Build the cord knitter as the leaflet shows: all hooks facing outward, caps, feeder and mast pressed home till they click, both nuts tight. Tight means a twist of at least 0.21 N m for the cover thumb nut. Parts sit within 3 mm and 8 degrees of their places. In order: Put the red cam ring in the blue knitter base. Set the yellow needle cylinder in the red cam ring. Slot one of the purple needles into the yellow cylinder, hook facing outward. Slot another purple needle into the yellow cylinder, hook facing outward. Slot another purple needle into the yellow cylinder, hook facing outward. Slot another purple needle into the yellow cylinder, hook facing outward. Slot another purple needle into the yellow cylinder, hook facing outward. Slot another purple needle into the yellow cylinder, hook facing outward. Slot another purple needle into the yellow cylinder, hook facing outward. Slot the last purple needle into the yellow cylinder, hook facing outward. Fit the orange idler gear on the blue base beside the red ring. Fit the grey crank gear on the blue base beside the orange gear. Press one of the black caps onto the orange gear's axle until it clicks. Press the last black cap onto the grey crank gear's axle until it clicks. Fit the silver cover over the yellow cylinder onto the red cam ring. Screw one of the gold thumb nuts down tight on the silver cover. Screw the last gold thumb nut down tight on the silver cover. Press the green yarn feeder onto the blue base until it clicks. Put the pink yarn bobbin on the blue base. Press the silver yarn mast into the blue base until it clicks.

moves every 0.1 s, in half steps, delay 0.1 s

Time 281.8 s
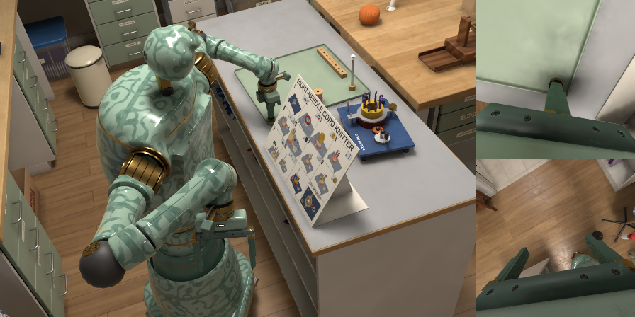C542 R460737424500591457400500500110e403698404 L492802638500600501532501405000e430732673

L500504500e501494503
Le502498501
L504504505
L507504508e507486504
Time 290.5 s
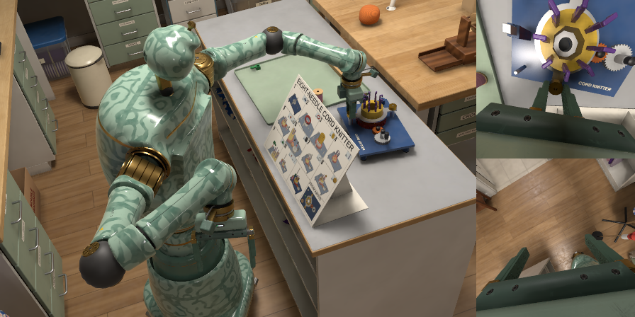C542 R460737424500591458400500500110e403698404 L562785609500600501491501400025e500724645

L501504498500618500500e498508499
L501504498500618500500
L499504497500618500500
L499504497502618501500
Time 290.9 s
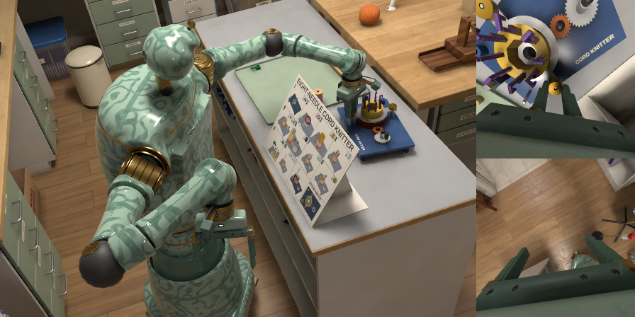C542 R460737424500591457400500500110e403698404 L562785609500600500417500445025e499726645

L499504497502618501500
L499504497500618500500
L499504497499618502500
L499504497499618502500
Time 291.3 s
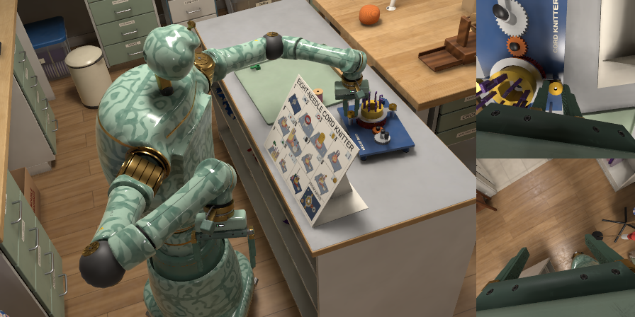C542 R460737424500591457400500500110e403698404 L562785609499600501405499530025e499729644

L498504499499618502500
L498504499499618502500e501506498
L498504499499620502500
L498504499499620502500
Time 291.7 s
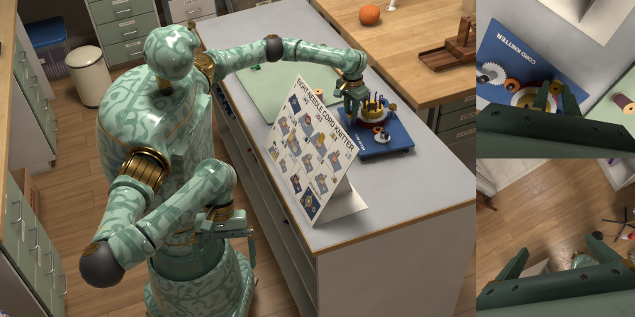C542 R460737424500591458400500500110e403698404 L562785609499600501465499594025e499731644

L498504499500618500500
L498504499500616500500
L498504499499618502500
L498504499499610502500
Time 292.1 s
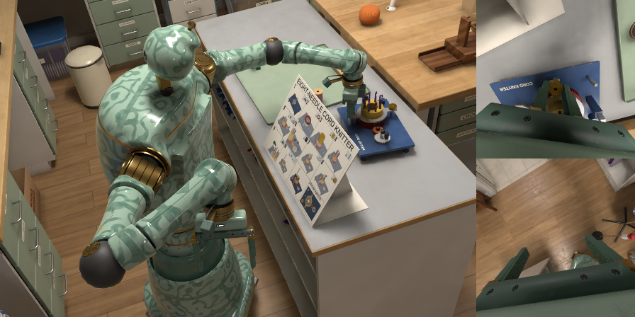C542 R460737424500591458400500500110e403698404 L562785609499600501551499586025e499734643

L497504501502568501500
hold
hold
L498504499500502500500
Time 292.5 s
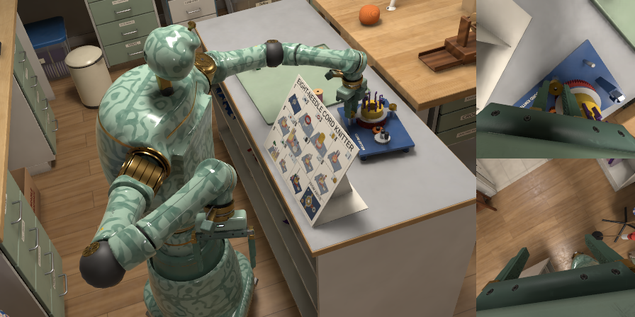C542 R460737424500591458400500500110e403698404 L562785609500600501574499567025e499735643

hold
hold
L497504501500500500510
hold
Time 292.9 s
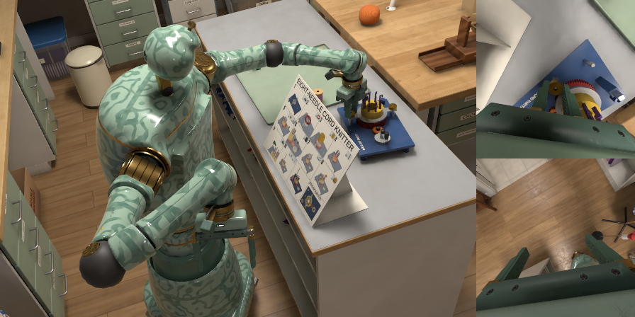C542 R460737424500591458400500500110e403698404 L562786609499600501574499567036e499735643

hold
hold
L500498500500492500500
L500496500500450500500
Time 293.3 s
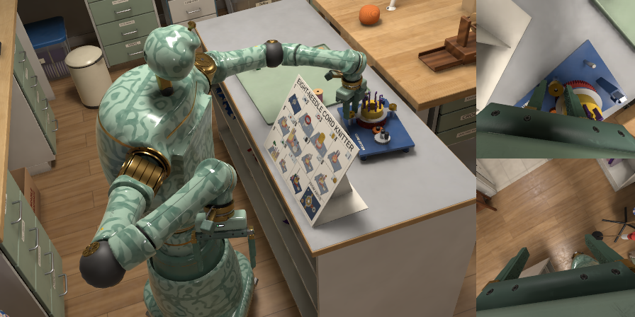C542 R460737424500591458400500500110e403698404 L562786609499600501573499569035e499735643

L500496500500406500500
L500498500500388500500
L498498499500384500500
L498498499500384500500
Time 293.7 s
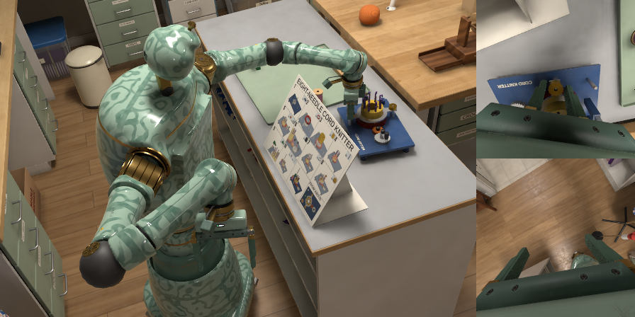C542 R460737424500591457400500500110e403698404 L562785609499600501502499600035e499732643

L498500499500384500500
L500500500500384500500e501482503
L500498500500382500500
L500498500501384498500
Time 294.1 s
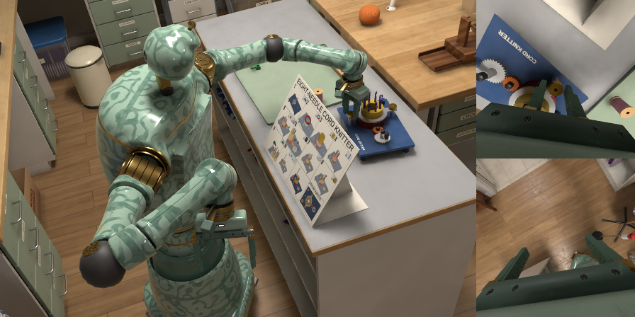C542 R460737424500590457400500500110e403698404 L562785609499600500423499563035e499729644

L500500500501384498500
L500500500500384500500
L500498500500384500500
L498498499500384500500
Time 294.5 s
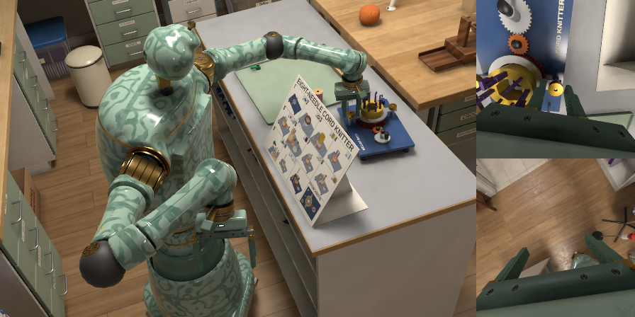C542 R460737424500591457400500500110e403698404 L562786609500600501402500480035e499727644

L497500501500384500500
L499498502500382500500
L500500500500384500500
L500500500500384500500
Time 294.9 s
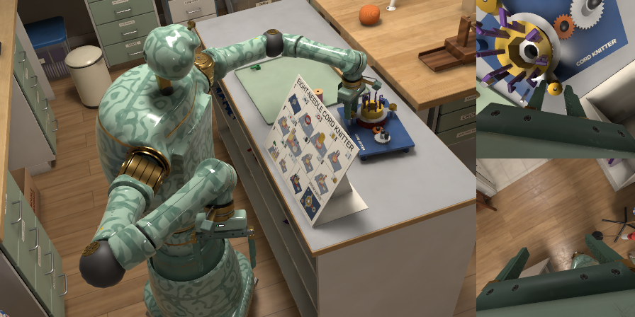C542 R460737424500591457400500500110e403698404 L562786609500600501455501411035e500725644

L500498500500384500500e502482501
L500498500501384498500
L497500501501386498500
L497500501498382499500
